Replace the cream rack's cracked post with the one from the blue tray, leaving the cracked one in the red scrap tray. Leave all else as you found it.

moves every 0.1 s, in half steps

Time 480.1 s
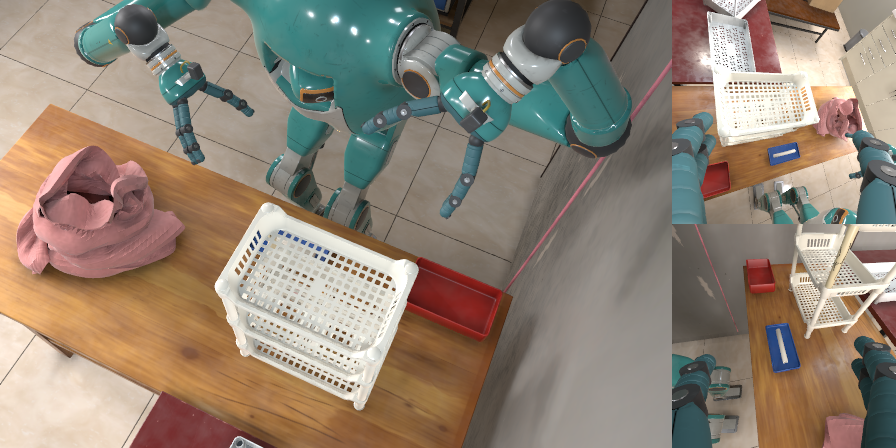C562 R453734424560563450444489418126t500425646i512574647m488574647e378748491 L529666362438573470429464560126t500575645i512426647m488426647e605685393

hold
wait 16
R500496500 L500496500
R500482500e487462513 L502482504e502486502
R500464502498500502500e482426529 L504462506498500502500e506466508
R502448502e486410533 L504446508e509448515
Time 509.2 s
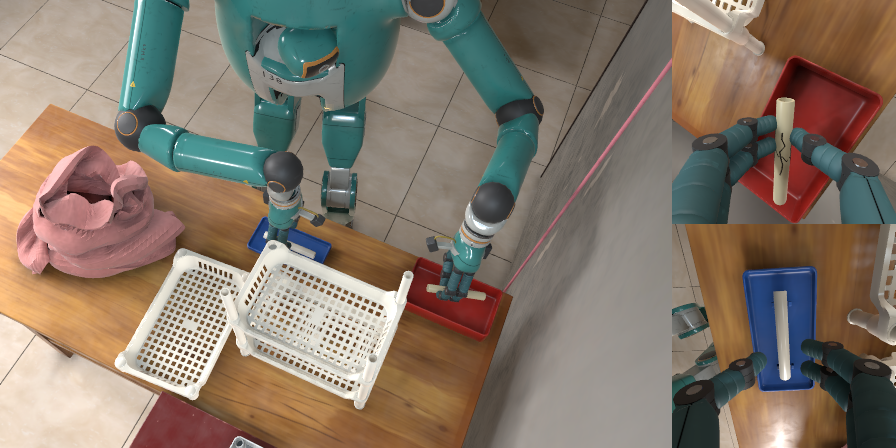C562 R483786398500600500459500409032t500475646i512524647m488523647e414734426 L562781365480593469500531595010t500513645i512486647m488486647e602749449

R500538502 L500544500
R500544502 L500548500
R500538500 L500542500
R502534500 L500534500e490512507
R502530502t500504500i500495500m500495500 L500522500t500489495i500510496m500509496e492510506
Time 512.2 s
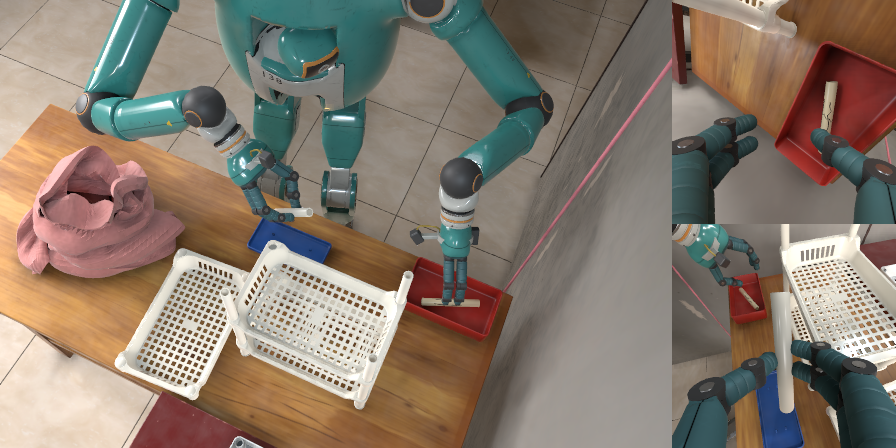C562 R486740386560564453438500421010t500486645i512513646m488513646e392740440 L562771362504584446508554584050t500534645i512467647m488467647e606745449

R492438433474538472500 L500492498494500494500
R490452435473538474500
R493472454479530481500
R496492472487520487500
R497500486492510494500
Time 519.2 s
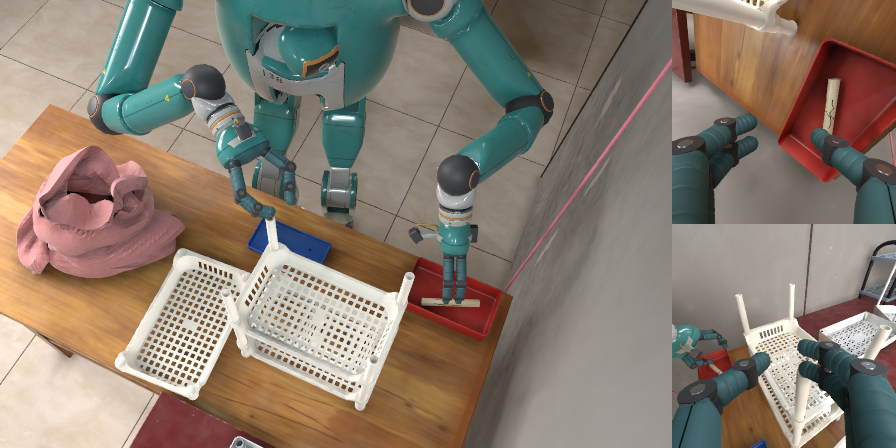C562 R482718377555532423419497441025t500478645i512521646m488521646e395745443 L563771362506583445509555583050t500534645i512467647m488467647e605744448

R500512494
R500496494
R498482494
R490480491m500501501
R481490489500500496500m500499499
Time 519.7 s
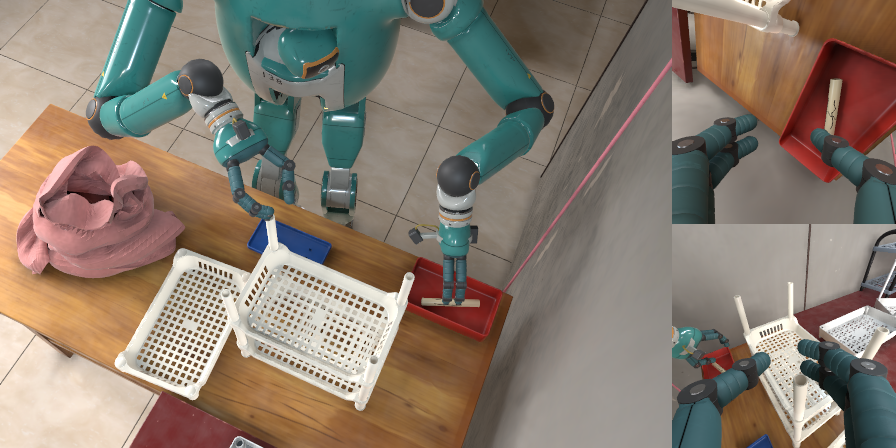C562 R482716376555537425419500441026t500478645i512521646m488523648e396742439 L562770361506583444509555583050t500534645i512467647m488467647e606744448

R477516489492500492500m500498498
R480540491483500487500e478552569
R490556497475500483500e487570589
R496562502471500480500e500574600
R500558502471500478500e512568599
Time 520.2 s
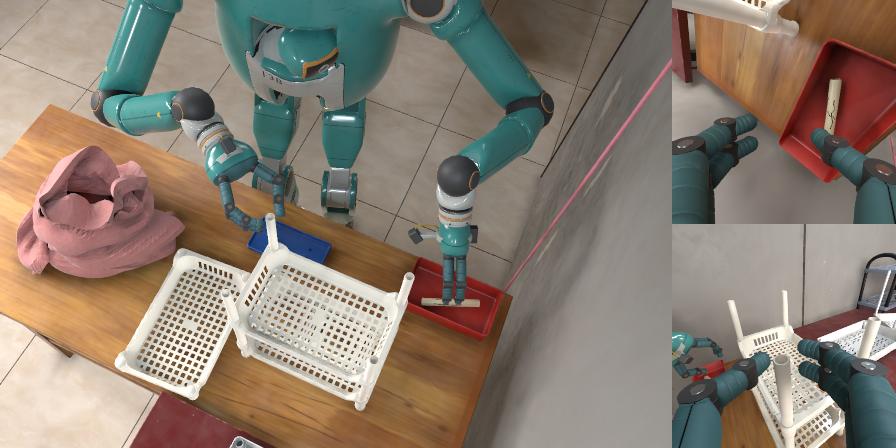C562 R478725374558517420419501441025t500478645i512521646m488521646e393755457 L562770361506583445509555583050t500534645i512467647m488467647e606744448

R500552502473500480500
R500550502483500487500
R500546502
R500534500
R500524500
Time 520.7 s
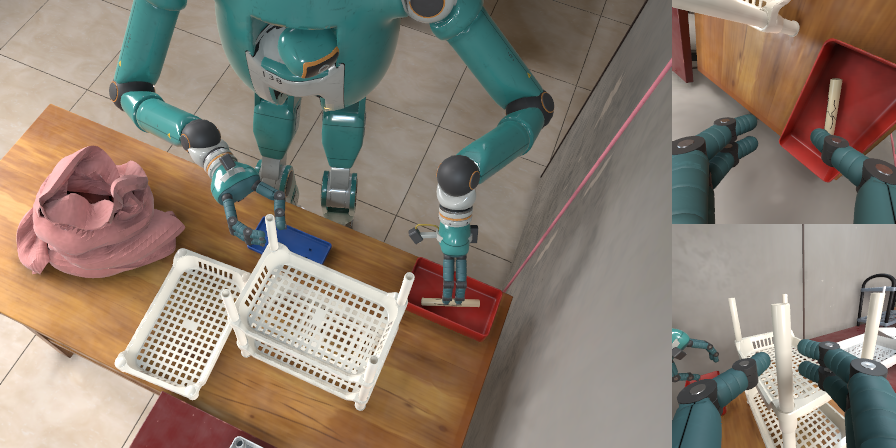C562 R478736374559500419419501441025t500478645i512521646m488521646e396764472 L562770361506583444509555583050t500534645i512467647m488467647e606744448

R500514500500500500500
hold
hold
Rt500503500i500496500m500497500
Rt500504500i500495500m500496500
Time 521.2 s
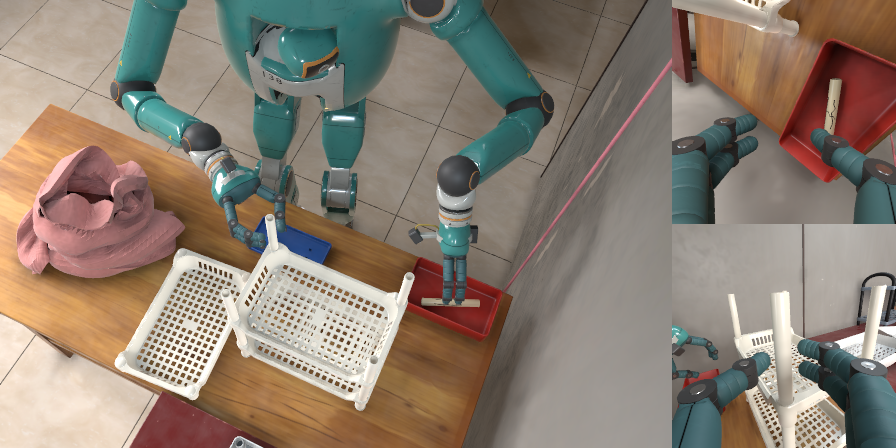C562 R478738374559500419419501441025t500479645i512520646m488521646e396764473 L562770361506583445509555583050t500534645i512467647m488467647e606744448

hold
Rt500504500i500495500m500496500
Rt500504500i500495500m500496500
Rt500504500i500495500m500496500
Rt500499500i500499500m500496500
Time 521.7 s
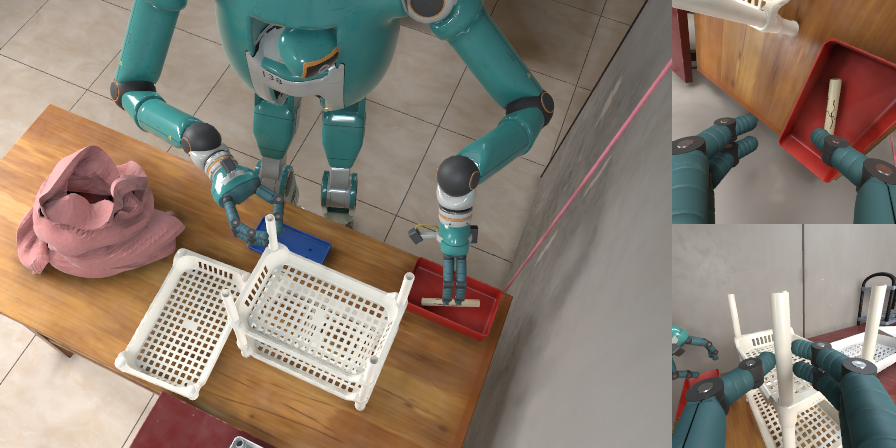C562 R478738374559500419419501441013t500484645i512514647m488515646e396764473 L562770361506583445509555583050t500534645i512467647m488467647e606744448

Rm500496500
Rt500502499i500498499m500499500
Rt500507498i500495498m500499499
Rt500510497i500493498m500497498
Rt500510497m500495498
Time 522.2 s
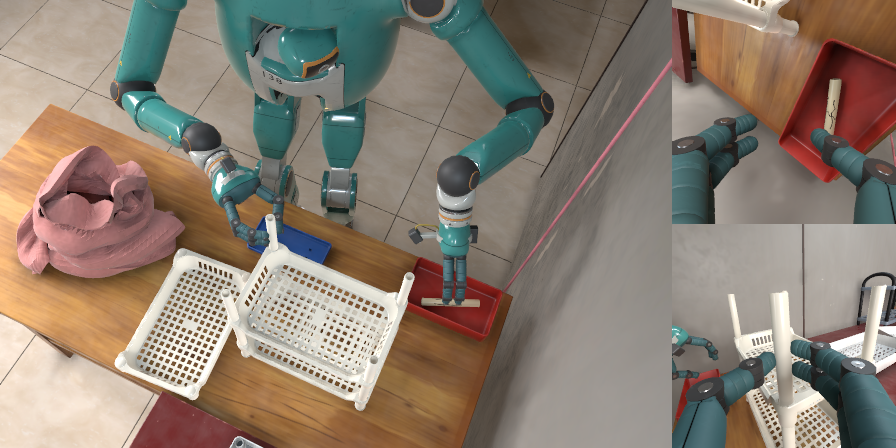C562 R478738374559500419419501441012t500485645i512513647m488514646e396764473 L562770361506583445509555583050t500534645i512467647m488467647e606744448

Rt500508497i500492497m500494498
hold
hold
R500490500t500511496i500490496m500492497
R500480500t500512495i500489496
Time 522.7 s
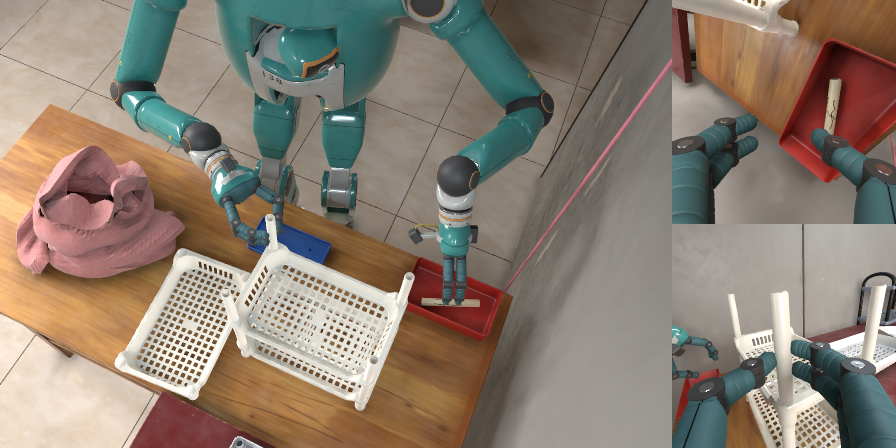C562 R478737374559500419419501441011t500485645i512513646m488514646e396764473 L562770361506583445509555583050t500534645i512467647m488467647e606744448

R500474500m500491497
R502476500502500504500
R504482494509498525500e475464444
R507488490515496547500e457432409
R507492490508492565500e452406395
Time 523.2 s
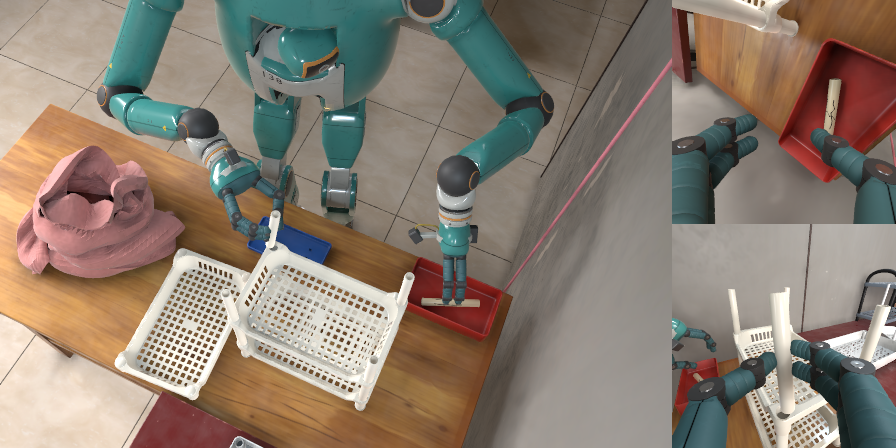C562 R478732373559516421421490440011t500486645i512513646m488513646e391756460 L562770361506583445509555583050t500534645i512467647m488467647e606744448

R507492490498484574500
R505494490483476581500
R504494492471468582500
R502496496459462580500
R502494496449458577500e472410468
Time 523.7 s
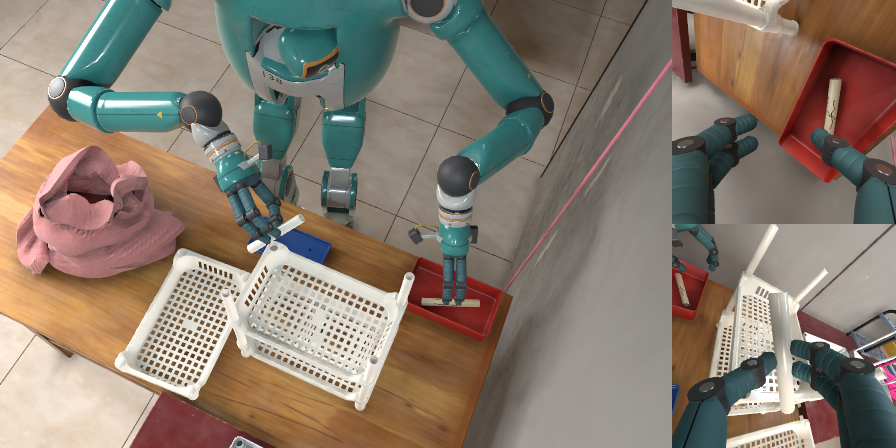C562 R480731371554542427459436434010t500486645i512513646m488513646e381728440 L562770361506583445509555583050t500534645i512467647m488467647e606744448

R502496498445456577500
R502498498446456575500
R504500498446456575500
R502500498446456575500
R502502498445456577500e497424484
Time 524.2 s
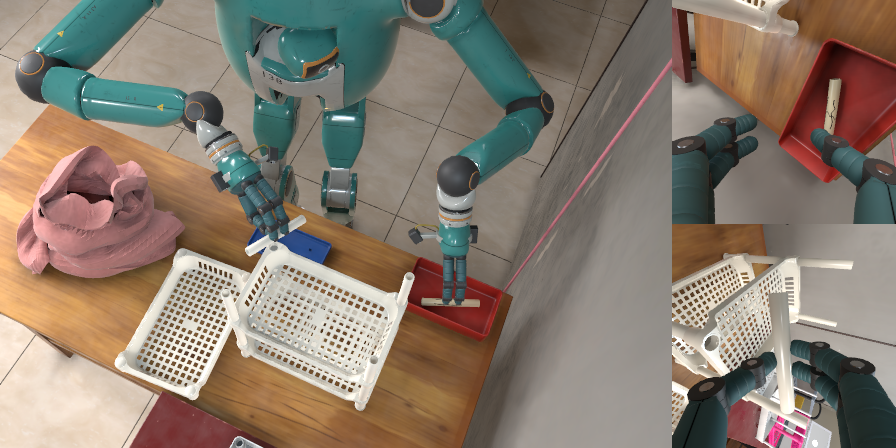C562 R480731371554542427546413484011t500486645i512513646m488513646e377708434 L562770361506583445509555583050t500534645i512467647m488467647e606744448

R502504498448458575500
R502504496448458573500
R502504496450460571500
R502504498454464565500
R502506498459468558500
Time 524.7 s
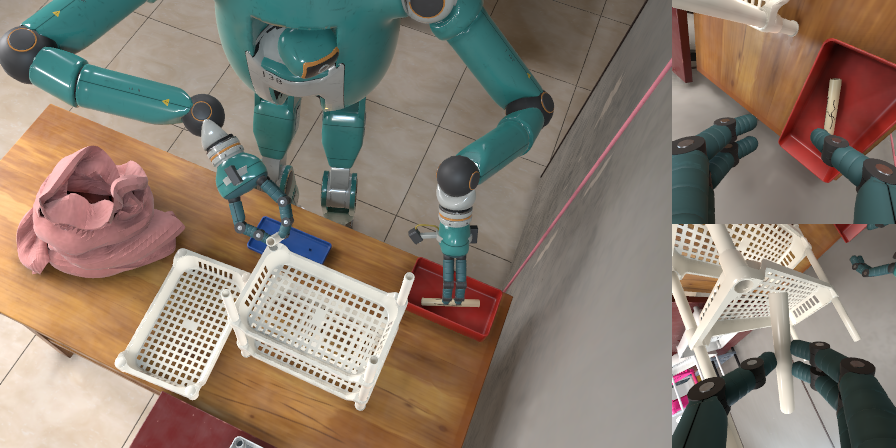C562 R481732370553542427584461538011t500486645i512513646m488513646e379691431 L562770361506583445509555583050t500534645i512467647m488467647e606744448

R502506498467472546500
R500504500478480533500e508468494
R500500500487490517500
hold
R500500500
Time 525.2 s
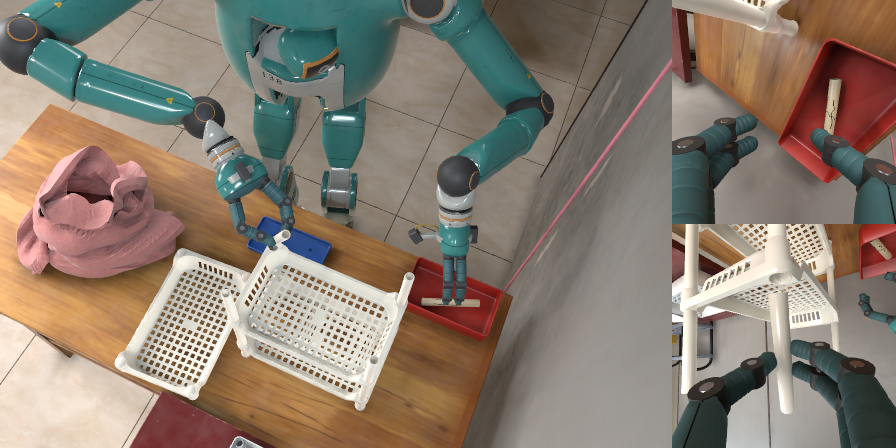C562 R481733370554542427581499559011t500486645i512513646m488513646e380685430 L562770361506583445509555583050t500534645i512467647m488467647e606745448

hold
R500502500
R500508502502502500500
R500516502504504498500
R500516502
R500510500
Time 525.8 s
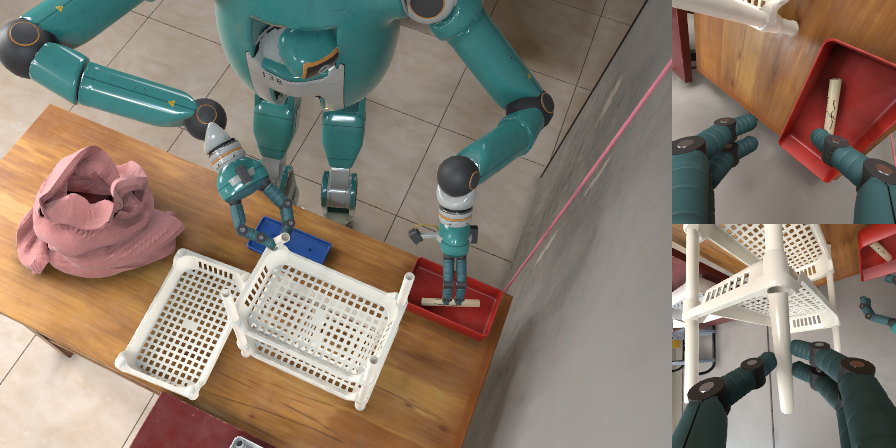C562 R481736370553543427582497558011t500486645i512513646m488513646e380687429 L562771361506583445509555583050t500534645i512467647m488467647e606744448

R502506496
R504504494
R504502496494500496500
R502500500490500493500
R496500504487500489500
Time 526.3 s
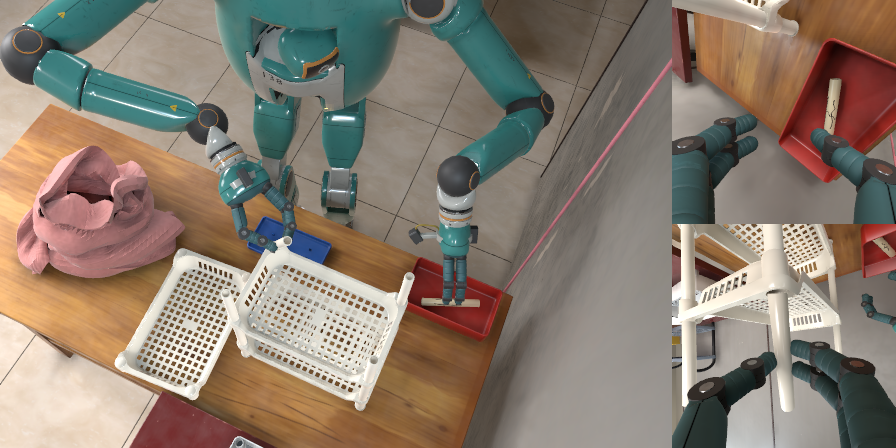C562 R481737369554539425582497558011t500486645i512513646m488514646e380692429 L562771361506583445509555583050t500534645i512467647m488467647e606745448

R494498504483500487500
R494502508481500487500
R495502512481500487500
R495504510481500487500
R494504506483500489500
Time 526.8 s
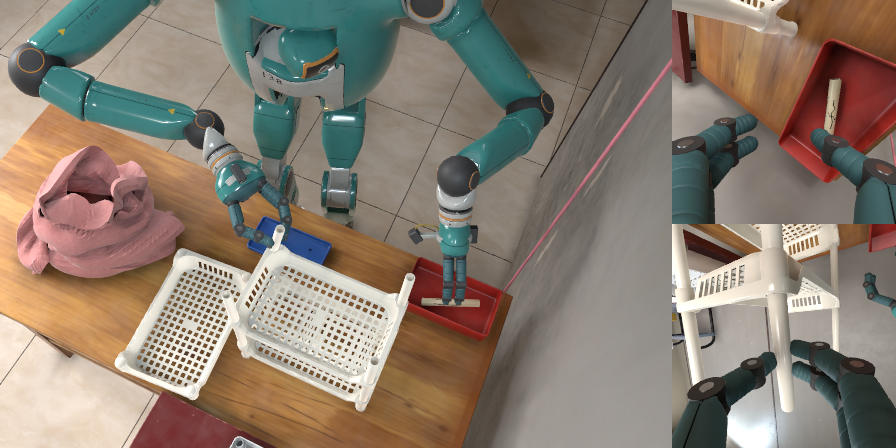C562 R480736371557519420581497558010t500486645i512513646m488514646e376707435 L562770361506583445509555583050t500534645i512467647m488467647e606744448

R494504508485500489500
R495504510485500489500
R496506508488500491500
R496506506492500494500
hold
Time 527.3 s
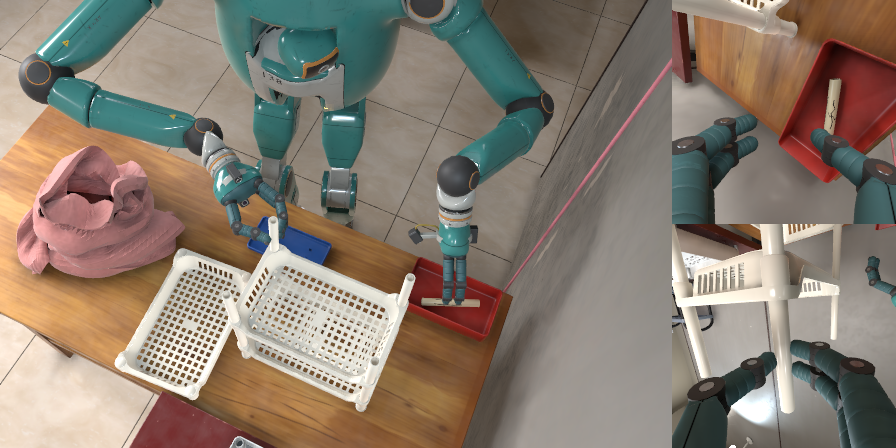C562 R479737373558506419581497558010t500486645i512513646m488514646e374718441 L562770361506583445509555583050t500534645i512467647m488467647e606744448

R500500502498500498500
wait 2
R500500500
hold
R500502500t500506498i500495498m500495498
R498506500498500500500t500501500i500499500m500499500
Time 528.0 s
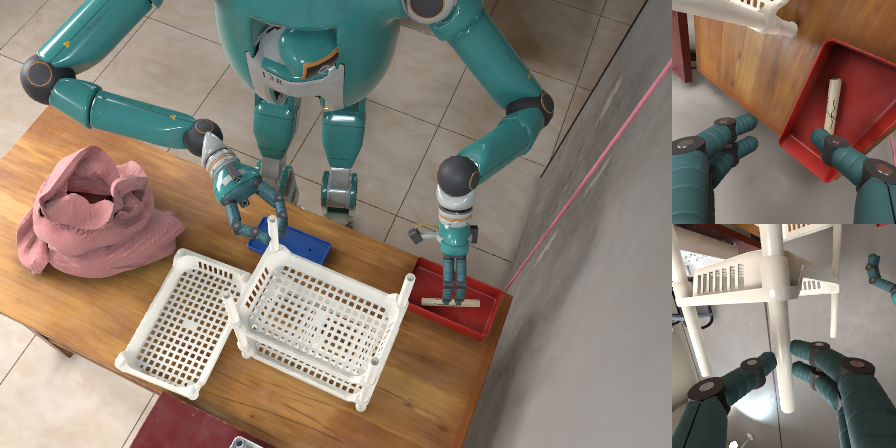C562 R478737374558504419581497558011t500485645i512513646m488514646e374719441 L562770361506583445509555583050t500534645i512467647m488467647e606744448

R498508502496500498500t500498500i500502500m500502500
R498508502496500498500t500497500i500503500m500503500e502512506
R500498500500500500500t500497500i500504500m500504500e500492498
R500480500506500504500t500495500i500506500m500505500e497462486
R500456500513500511500
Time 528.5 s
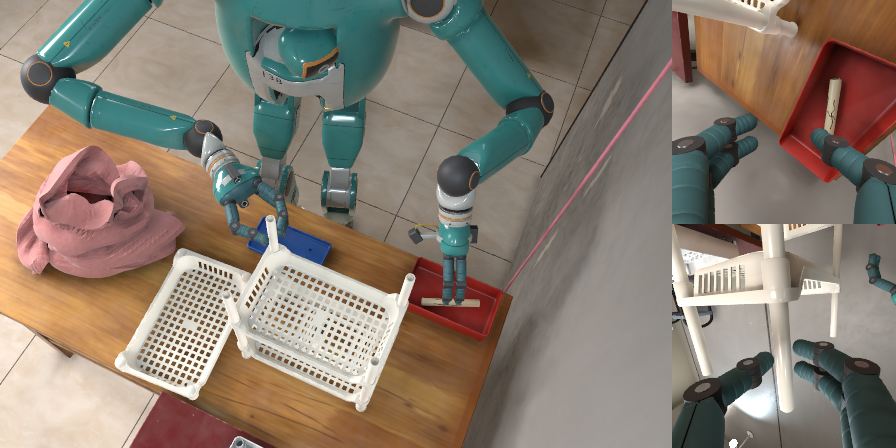C562 R478737374558504419581498558019t500481646i512517647m488518647e374717441 L562770361506583445509555583050t500534645i512467647m488467647e606744448

R500438498521500517500m500503500
R502428498527500522500
R502428500529500522500
R496436496525500519500
R487452487519500515500
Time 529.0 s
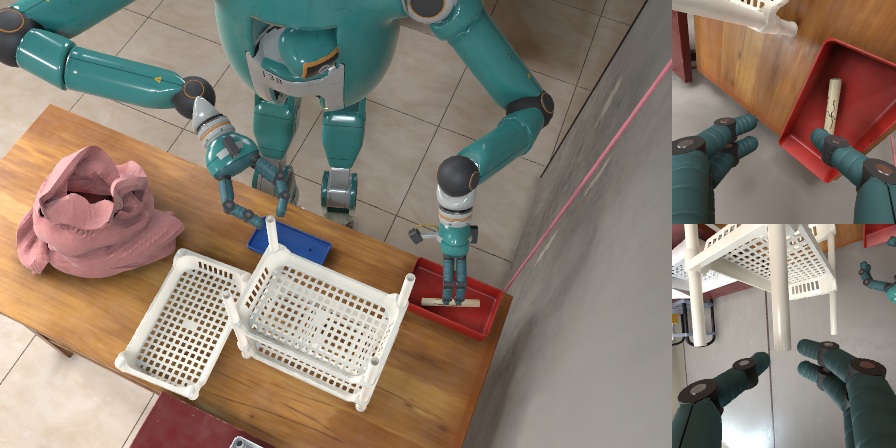C562 R478719373555532423581500558025t500478645i512521647m488521647e374684435 L563770361506583445509555583050t500534645i512467647m488467647e606744448

R481474481514500509500
R481492481e499466510
R487506485e498490506
R494514494e498508500
R498518498e498516498
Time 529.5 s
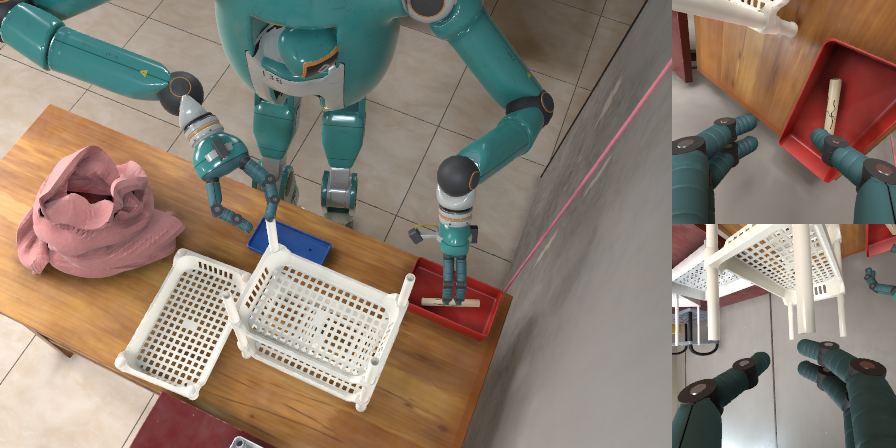C562 R474717369554538425581499558025t500478645i512521647m488521647e374676437 L562770361506583445509555583050t500534645i512467647m488467647e606744448

R500518500
R500514502i500501500
R500520502
R498524502
R498530502
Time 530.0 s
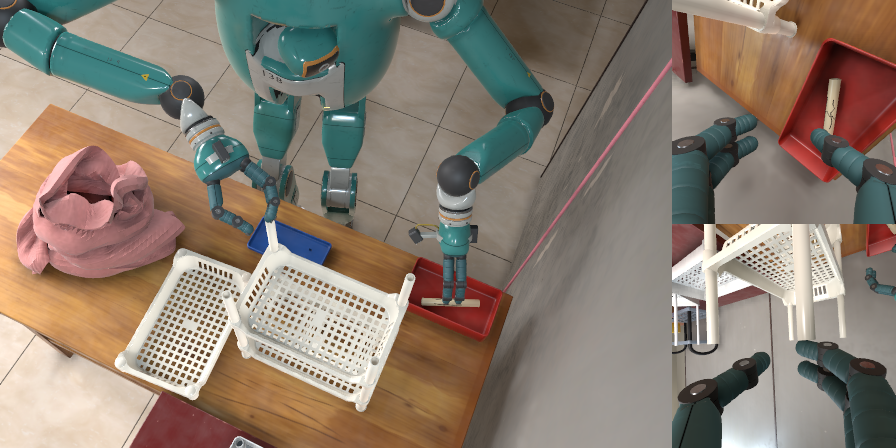C562 R474719369554536424581499558024t500478645i512519646m488521647e374678437 L563770362506583445509555583050t500534645i512467647m488467647e605744448

R496534502i500503501
R496538502i500504502
R496540502i500505502
Ri500506503
R496540502
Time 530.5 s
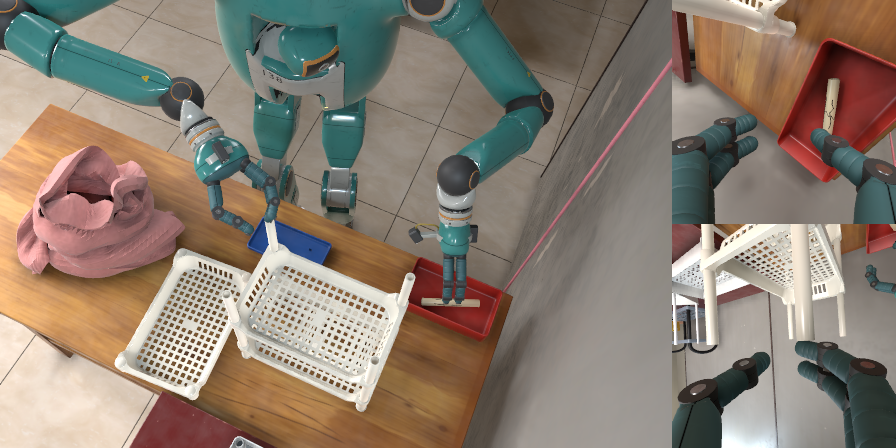C562 R474719370555535424581498558024t500478645i512519645m488521647e373680437 L563771362506583445509555583050t500534645i512467647m488467647e605744448

Ri500507503
Ri500507503
Ri500507503
hold
hold
Ri500506503
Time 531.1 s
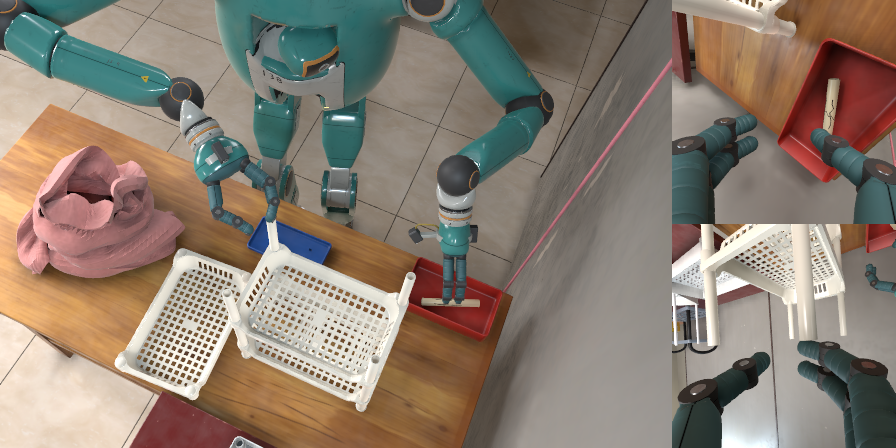C562 R474719370555535424581498558025t500478645i512521646m488521647e373680437 L563771362506583445509555583050t500534645i512467647m488467647e605744448

R496532502
R498518502i500506503
R500504500
R502490498
R500482504t500495500i500509501m500505500
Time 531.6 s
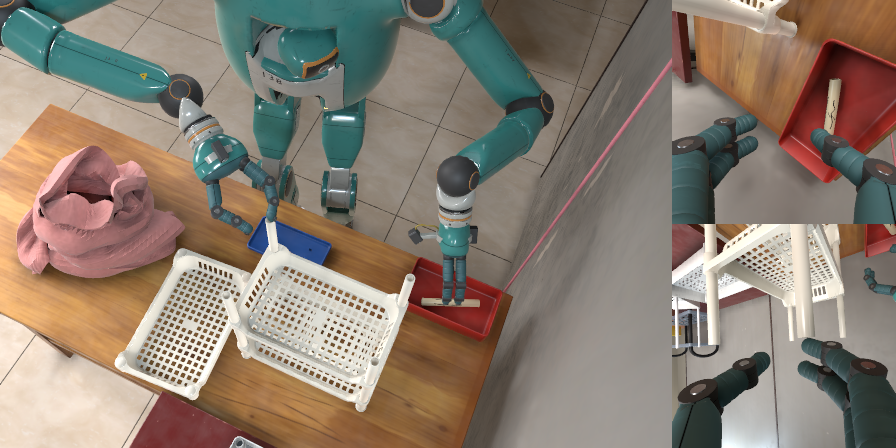C562 R474717369554538425581498558028t500478645i512526649m488521647e374677437 L562770361506583445509555583050t500534645i512467647m488467647e606744448

R493480512i500505499
R479488523504502502500i500500498m500505500
R464494530510506501500t500498500i500497498
R448508525522514499500
R433530512534522498500
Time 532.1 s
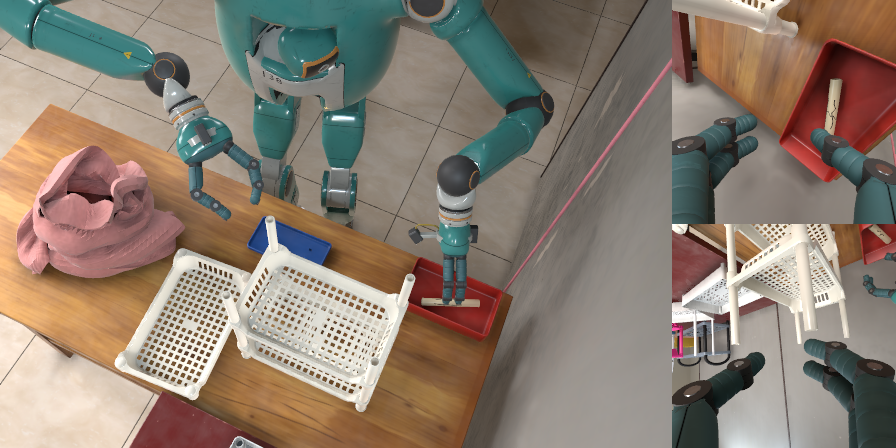C562 R466716375550544426584494553036t500473646i512527647m488526647e369671444 L562770361506583444509555583050t500534645i512467647m488467647e606744448

R424550498544526499500e488468529
R419564487546528501500e497474518
R421570479546530501500e504482504
R423578476546530501500
R427584474546528499500
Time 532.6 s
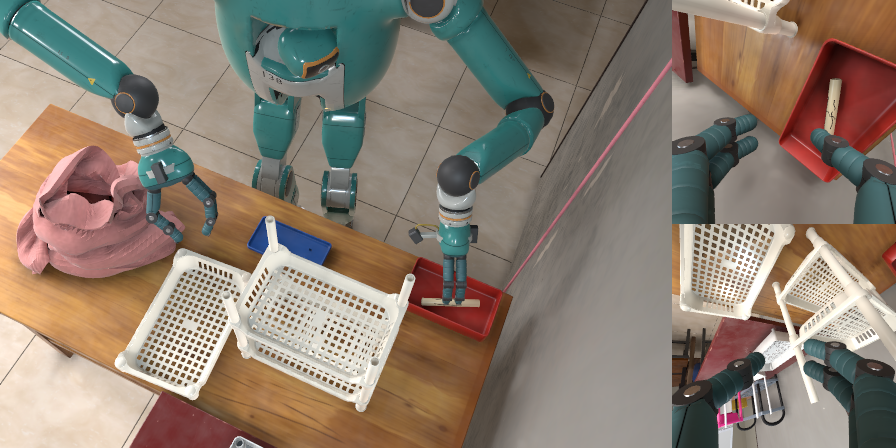C562 R442736371530576442595477519036t500473646i512526647m488526647e368665448 L562770361506583444509555583050t500534645i512467647m488467647e606744448

R429586472544528497500
R434588470542526494500
R438594468541522490500
R444596471535518484500
R445598473531516480500
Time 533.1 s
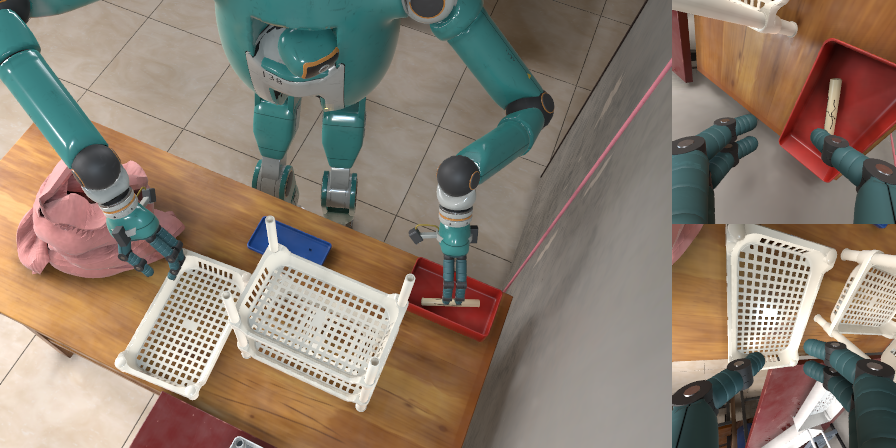C562 R425761364529590467593466489036t500473646i512526647m488526647e371675441 L562770361506583445509555583050t500534645i512467647m488467647e606744448

R447602477530516474500
R451604481526516469500
R461596488522514473500e511592489
R474574493515510481500e517568489
R488546497509506490500
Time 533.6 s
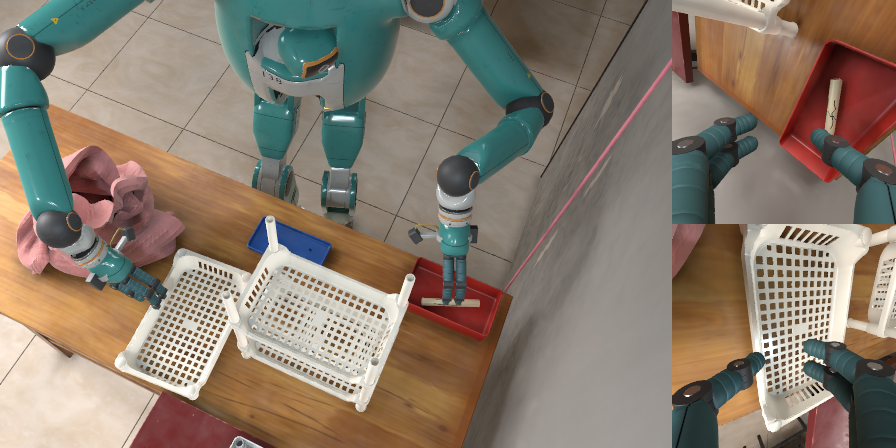C562 R416783360545587480582451470036t500473646i512526647m488526647e373699437 L562770361506583444509555583050t500534645i512467647m488467647e606744448

R496522502504504496500
R500504500
hold
hold
R498518498
R496534498502498500500
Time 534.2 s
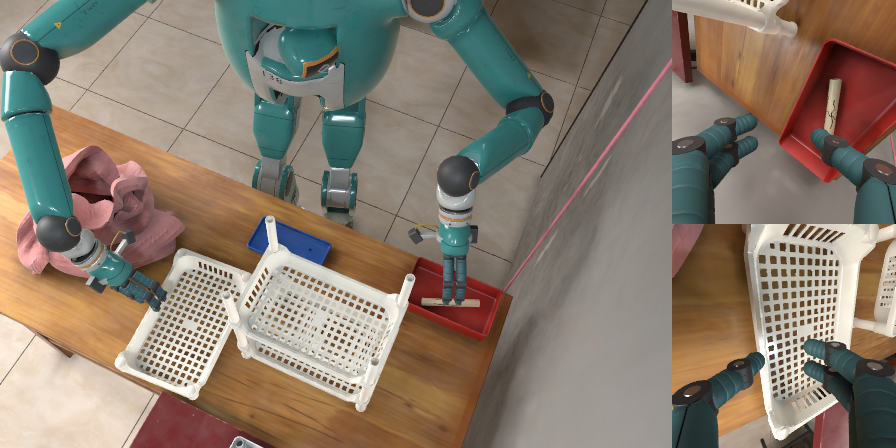C562 R415787360546587481580450468036t500473646i512526647m488526647e374702436 L562770361506583445509555583050t500534645i512467647m488467647e606744448

R496538500
R496532500
R498524500500500502500
R500518500t500504500i500495500m500496500
R498512500t500505500i500494500m500495500
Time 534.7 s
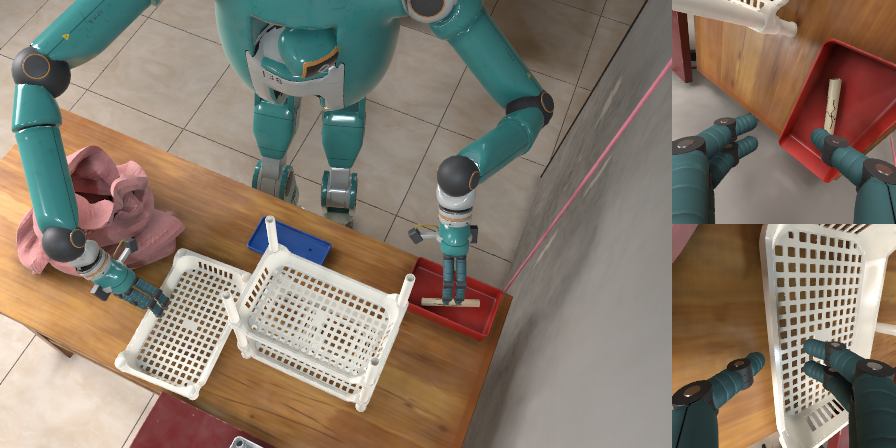C562 R414794360546587483581451468036t500473646i512526647m488526647e377708435 L562770361506583445509555583050t500534645i512467647m488467647e606744448

R500510500t500505500m500495500
R502508500t500505500i500494500m500495500
R502508500t500505500i500494500m500495500
R500508500t500505500i500494500m500495500
R500508500t500505500i500494500m500495500
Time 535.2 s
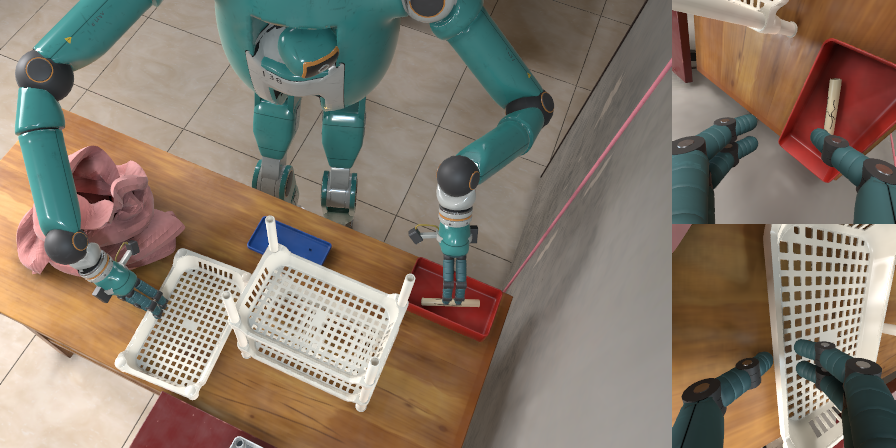C562 R414797360546587483581451468019t500482646i512517647m488518647e377710435 L562770361506583445509555583050t500534645i512467647m488467647e606744448

R500508500t500505500i500494500m500495500
R500508500t500505500i500494500m500495500
R500506500t500505500i500494500m500495500
R500500500t500505500i500494500m500495500
R500488500498500498500t500499500i500499499m500495500
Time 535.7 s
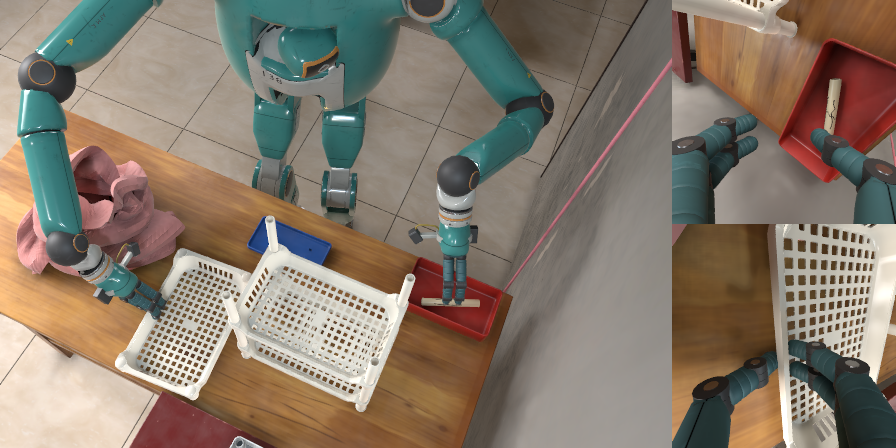C562 R414798360546587483581451468005t500488646i512510648m488511647e378711435 L562770361506583445509555583050t500534645i512467647m488467647e606744448

R500474500498500494500t500499500m500494500e488482505
R500456500497500490500t500502499i500497499m500499499
R500444500495500488500t500517493i500487495m500491495
R498434500495502488500t500529484i500478490m500482490
R496428504497504490500t500534477i500472484m500475485
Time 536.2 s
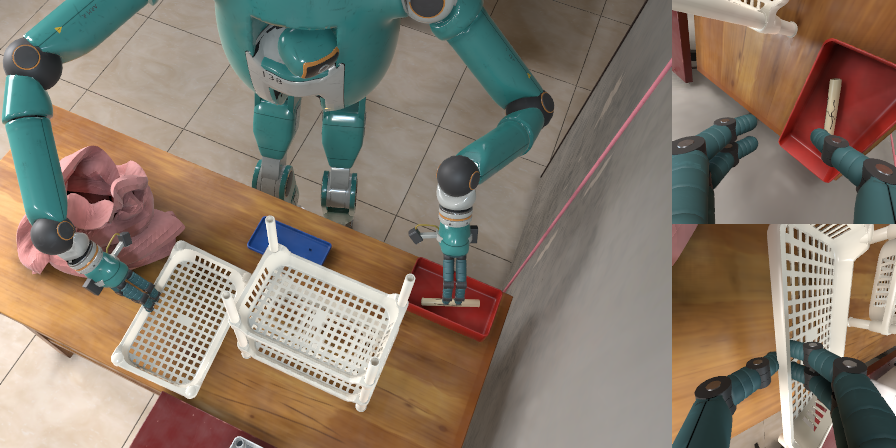C562 R414786360553582479576443470000t500492644i512507646m488508646e372705438 L562770361506583445509555583050t500534645i512467647m488467647e606744448

R489402513494514494500t500531479e456434540
R483380525494526496500m500475485e447406559
R480370535496532496500t500529481e450400571
R484372539496532498500e460408576
R494372540496530498500e470414576
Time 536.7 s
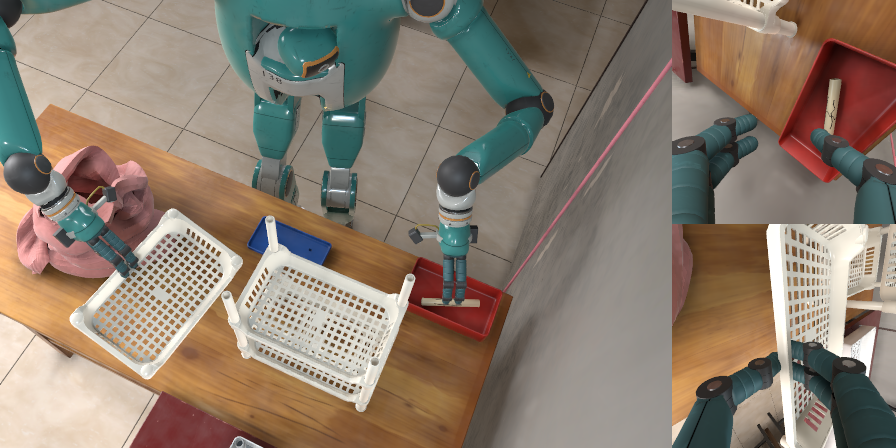C562 R410754366549579463566439456000t500493644i512507646m488508646e360682455 L562771361506583445509555583050t500534645i512467647m488467647e606744448

R504374536496530498500e480422573
R514380531496530498500
R525388523496528498500
R537398516496526496500i500472483
R547404511496524496500
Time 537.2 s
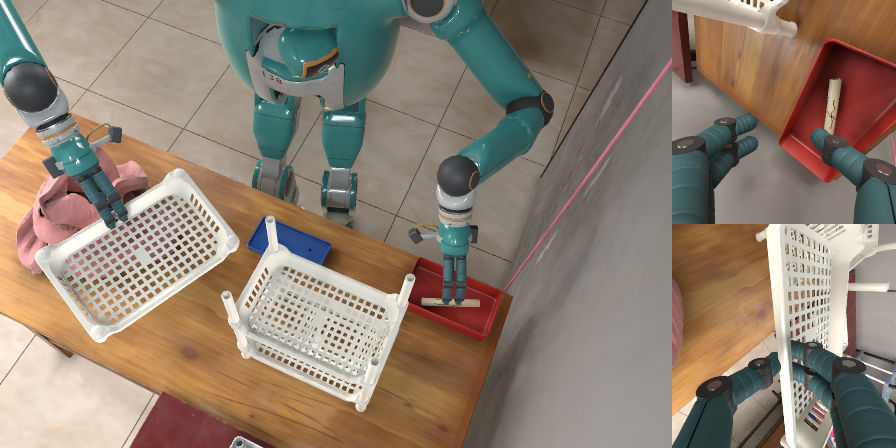C562 R415722374538576448551435443000t500493644i512507646m488508646e357666469 L562770361506583445509555583050t500534645i512467647m488467647e606744448

R560410505496524498500
R570418500496524500500e525456475
R584424495496526498500e537454456
R595432491496526498500e547452443
R605446488496526498500
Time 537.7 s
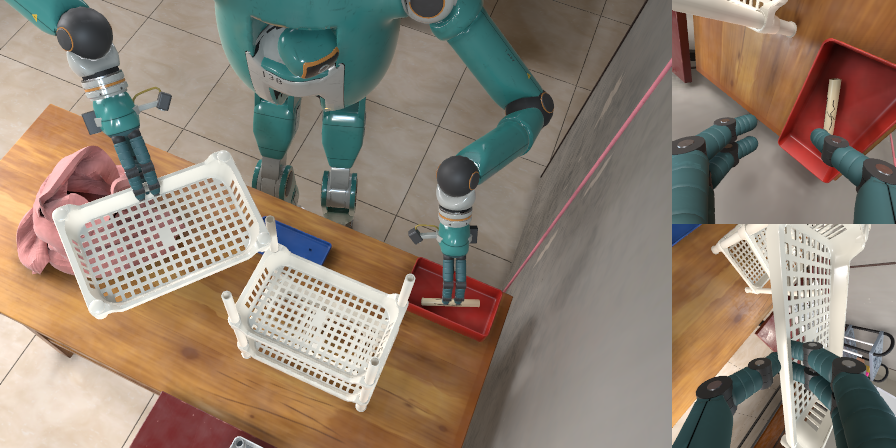C562 R435701373525574438536433435000t500493644i512507646m488507646e365655461 L562771361506583445509555583050t500534645i512467647m488467647e606744448

R617450483494528498500
R625470479496532496500
R634480478494534496500e627454409
R638496476492536496500e649458416
R636514478492538496500e665474425
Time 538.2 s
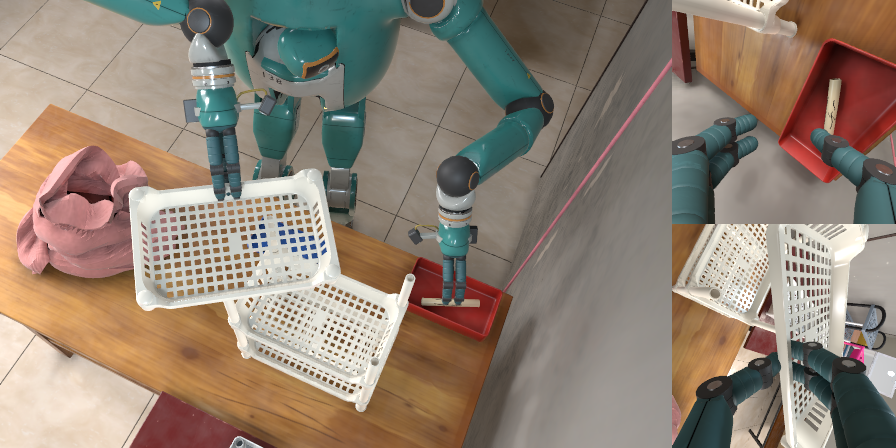C562 R469693367507571430515429431000t500493644i512507646m488507646e396642437 L562771361506583445509555583050t500534645i512467647m488467647e606744448

R633532480494542496500e678494434
R631544480492544496500t500528482i500471482e689512449
R623564481492548496500
R609576484492550496500
R577562488494540498500
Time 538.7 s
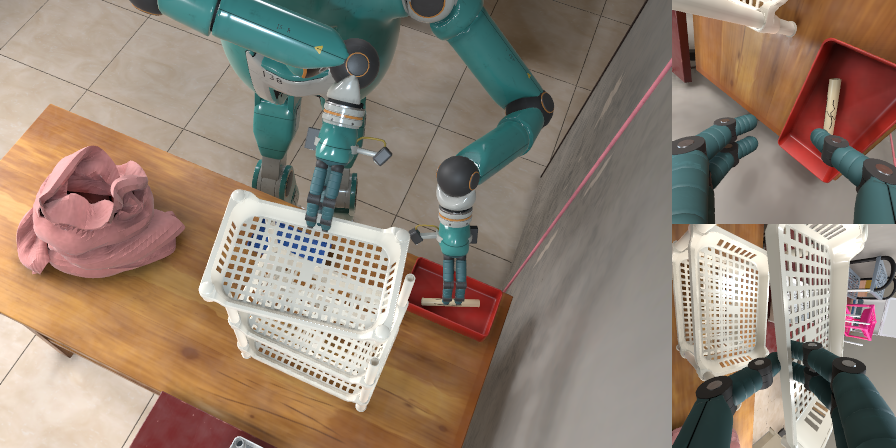C562 R502707361477566429483425436000t500493644i512507646m488507646e446649424 L563771361506583445509555583050t500534645i512467647m488467647e606744448

R549544491494528498500
R520522495496514498500
R504508498
hold
hold
